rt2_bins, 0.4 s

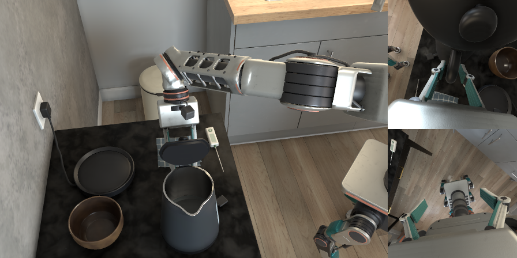R 343 9 1184, 0 0 -100, 0 -100 0, 144. L 571 618 904, -36 35 -87, 70 71 0, 41. Camera 178 1083 1690, 42 -54 -73, -80 -60 -1

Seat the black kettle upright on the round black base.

0 128 128 128 128 128 128 0 123 133 121 128 129 128 188
